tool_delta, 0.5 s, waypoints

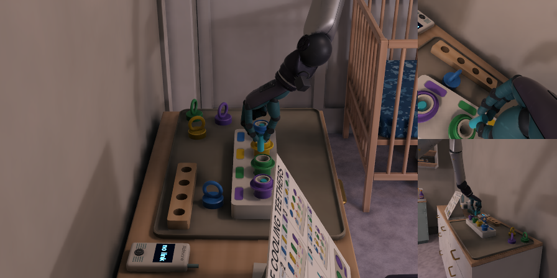R 95 690 1259, -1 100 0, -100 -1 9, 8, tips 15 34 124, 23 57 126, 6 56 125, -10 42 56, -22 41 51. Base. Camera 839, -2 48 87, 100 4 0

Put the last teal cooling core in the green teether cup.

R502495504500500500492t501512496i499493498m500494497r499502499l500500500 B500500500
